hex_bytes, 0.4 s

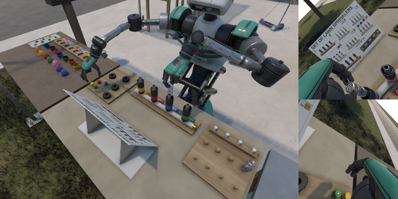R -380 593 752, -1 100 1, -82 0 -57, 68, tips 15 6 124, 24 88 126, 6 89 125, -10 40 66, -21 39 60. L 87 473 541, 1 100 1, 82 -1 57, 21, tips 15 -28 124, 24 -63 126, 7 -64 125, -10 -41 60, -22 -40 54. Base. Camera 699, -3 73 68, 100 3 0

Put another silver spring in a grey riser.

8008008008008008004AA8008008008008008008008008008008008008008008008007FBABD800800800F07800800800800800800800800800800800800800800800800800800
